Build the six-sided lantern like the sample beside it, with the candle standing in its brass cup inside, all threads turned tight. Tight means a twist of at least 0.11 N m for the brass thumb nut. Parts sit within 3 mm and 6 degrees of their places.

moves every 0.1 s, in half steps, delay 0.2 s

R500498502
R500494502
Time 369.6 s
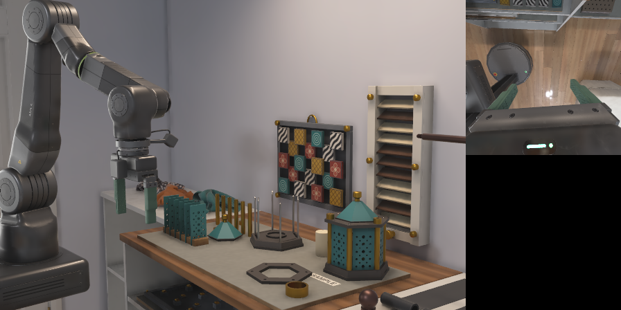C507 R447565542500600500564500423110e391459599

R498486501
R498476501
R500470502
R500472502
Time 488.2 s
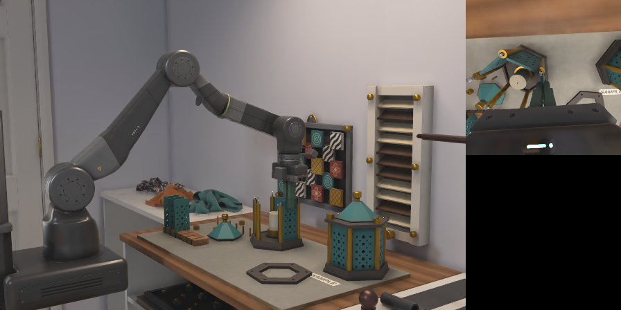C507 R539590671500600500558501419004e460486653

R498508500
R498510500
R498508500
hold
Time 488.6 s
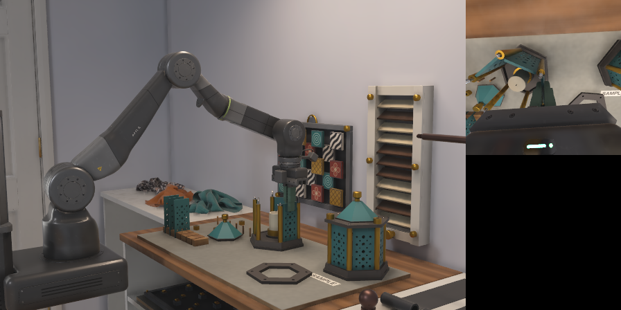C507 R539592671500600500558500419004e461487653

hold
R496500499500500500519
hold
hold
hold
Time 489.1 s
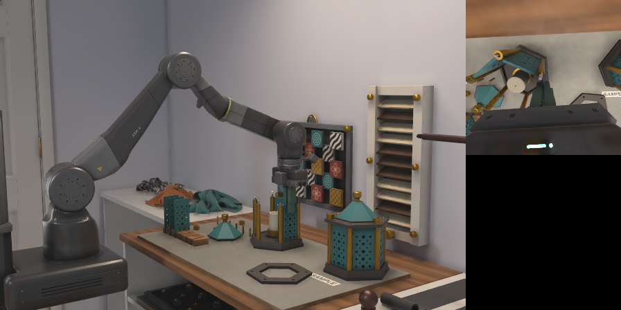C507 R539593671500600500558501419004e461488653

hold
R500488500
R498476500
R496460499
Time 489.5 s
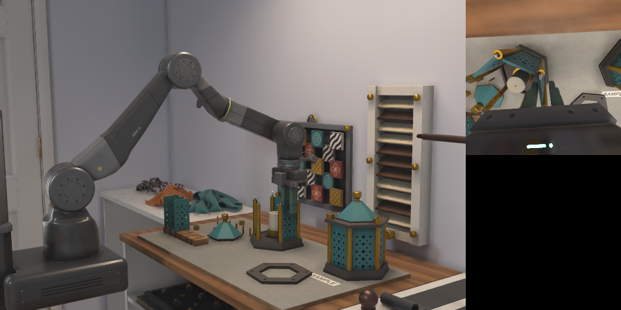C507 R539593671500600500558501419023e461488653

R494446501
R475446511
R447454523
R425464532
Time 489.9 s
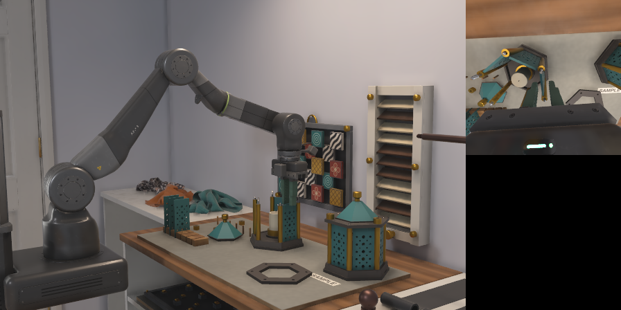C507 R539585671500600500558501419023e458485652

R411476537498502500500
R404486541
R402492543500502500500
R402496541
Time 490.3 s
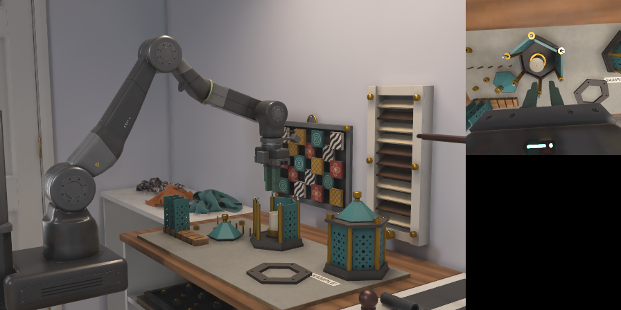C507 R524578677500600500557500418023e446475653

R402498541
R402500541502502500500
R402502541
R402504541
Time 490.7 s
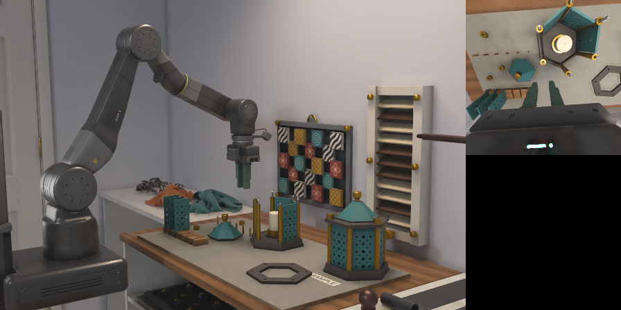C507 R503577687500600500557499418023e432468654

R402506541500502502500
R402508541
R403510539
R409510536
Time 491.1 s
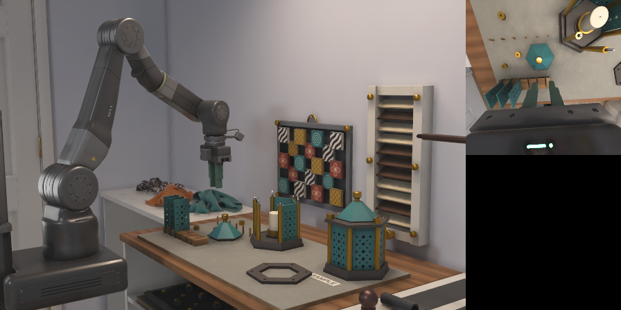C507 R482578696500600500555500417023e420464654

R420510533500502500500
R438514527
R455520518
R475520509
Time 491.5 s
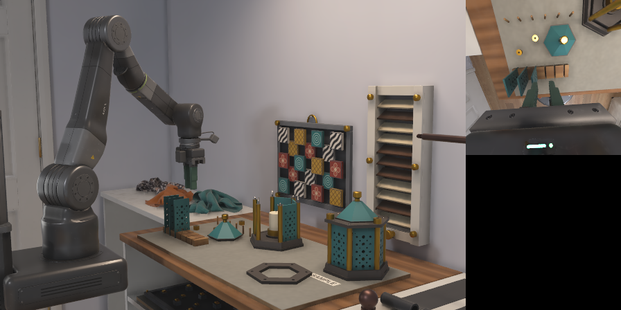C507 R462580705500600499555499416023e411462656

R491516502
R500510498502500500500
hold
hold
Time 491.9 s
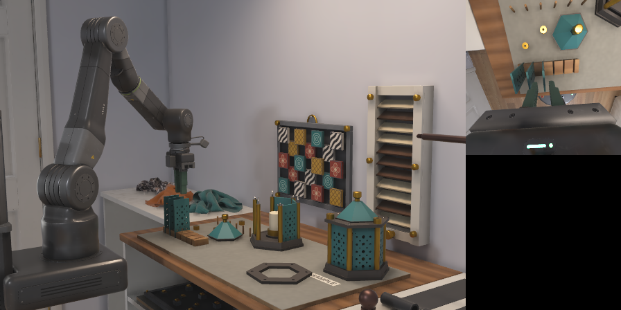C507 R456585708500600499554499416023e410463658

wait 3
R500500498
hold
hold
R497512497
R497526495
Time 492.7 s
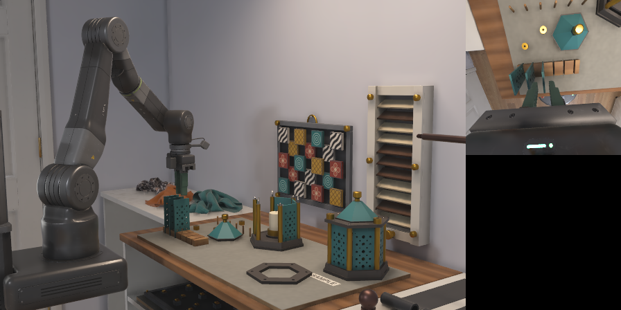C507 R456585708500600500554500416023e410463659

R497536495
R499538498
R500530500
R500518498
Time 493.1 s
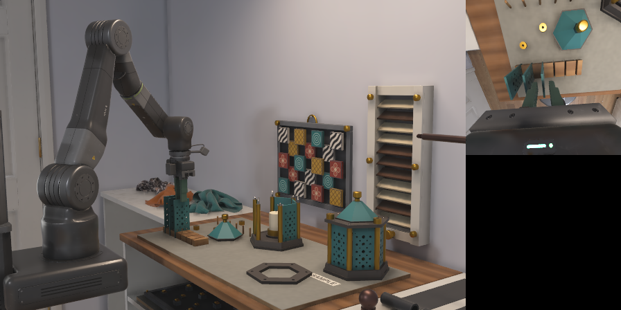C507 R456592707500600500554500416023e412464661

hold
R499500498
hold
hold
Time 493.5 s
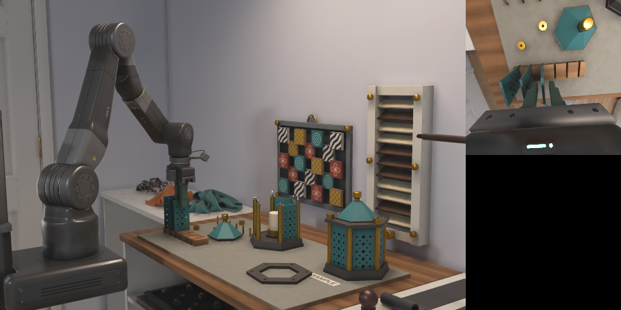C507 R456595707500600500554500416023e414466665

R499500498500500500478
hold
hold
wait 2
R500498498
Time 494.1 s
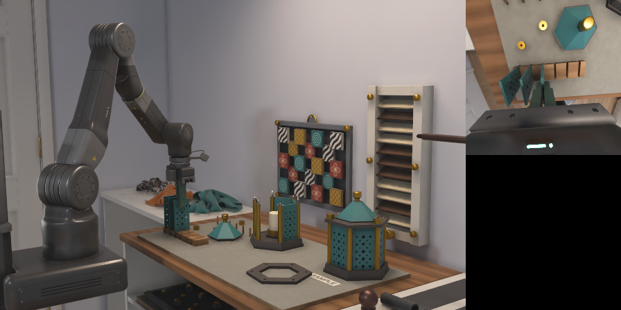C507 R456595707500600500554500416004e413466665

R500496498
R500486498
R499472498
R499458498
R502446499
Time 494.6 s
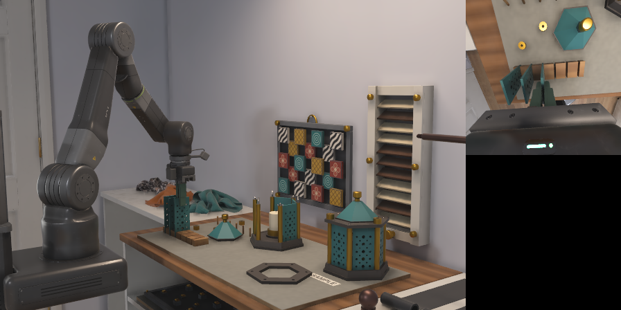C507 R456593707500600500554500416004e413466664

R522446495
R543450492
R564452490500498500500
R581450488
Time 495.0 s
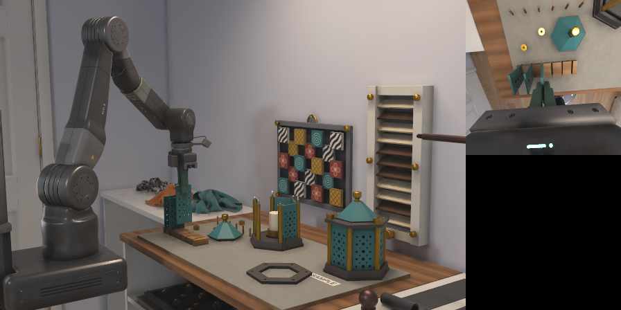C507 R459583707500600500554500416004e410462658

R590452486500498500500
R590454486
R590456486500498500500
R592456484
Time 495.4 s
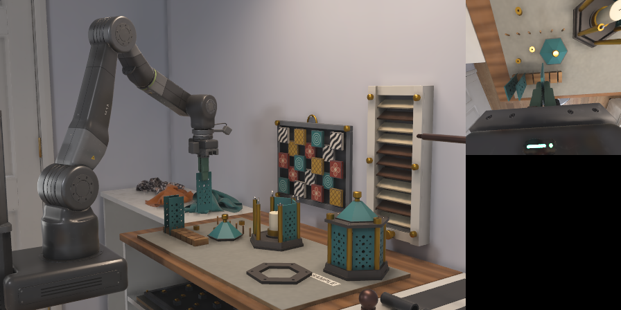C507 R477572704500600500556500417004e416463655

R594456485500498498500
R592458484
R590462486499498498500
R585464487
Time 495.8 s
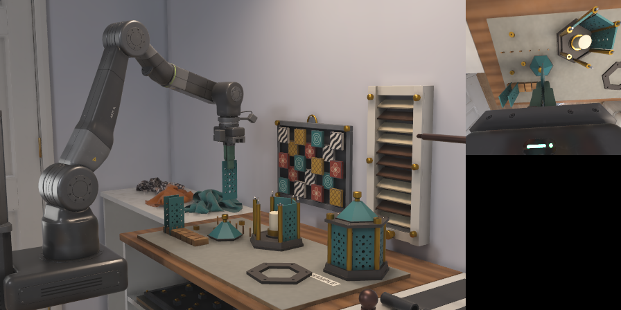C507 R497563701500600500557501418004e425466656

R575470489500498500500
R562480488
R541506493
R519532496
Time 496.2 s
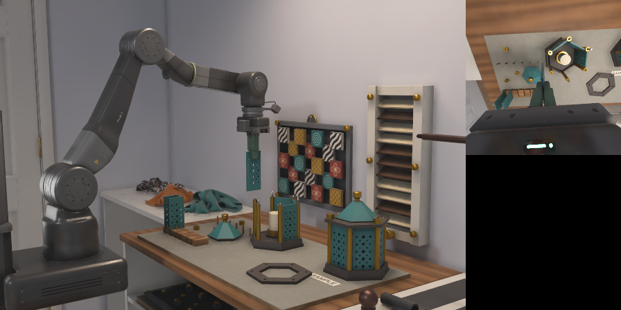C507 R515556699500600500558500419004e435471657

R507564497
R500584498
R498590500
R498580500
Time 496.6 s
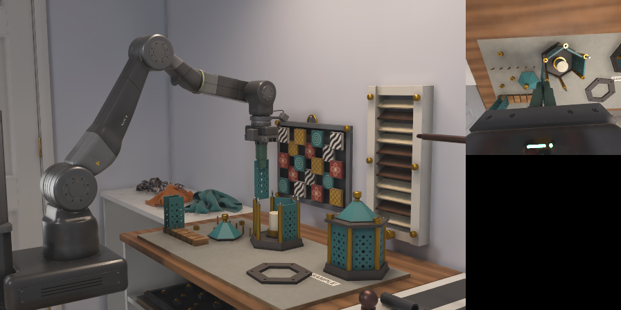C507 R520566698500600500558500419004e441475660

R498564500
R499550498
R499532498
R498518500
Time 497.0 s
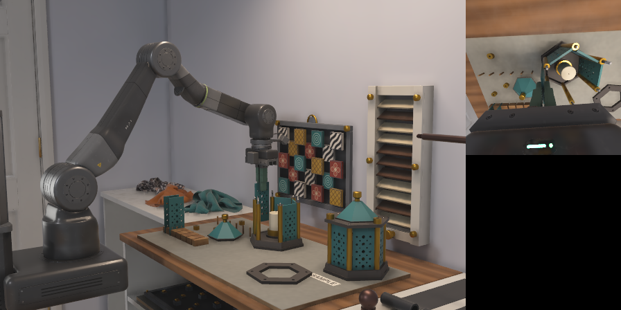C507 R520583698500600500558500418004e446480663

R498508500
hold
hold
hold
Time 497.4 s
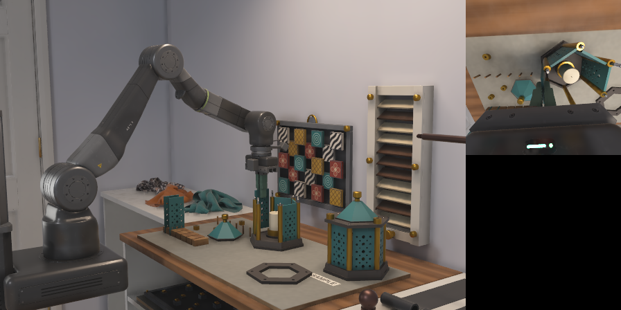C507 R520587698500600500558500418004e447481664

hold
hold
R496496499
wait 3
R500500498
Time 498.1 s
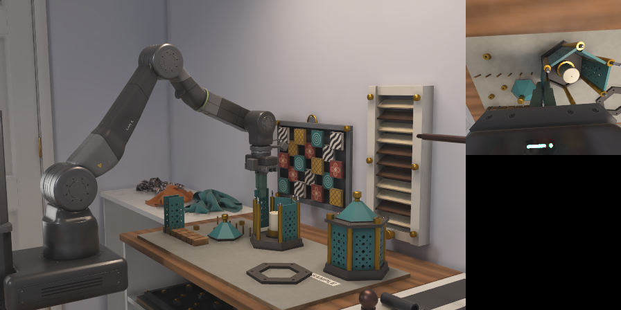C507 R520586698500600500558500418004e447481664

R501502494
R504504493
R504504491
R504504493
R502504492
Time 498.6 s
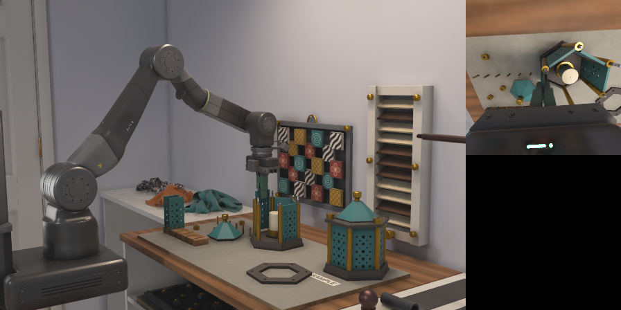C507 R521587697500600500558500418004e448482664

R501504494
R499506496
R499508498
R498510500
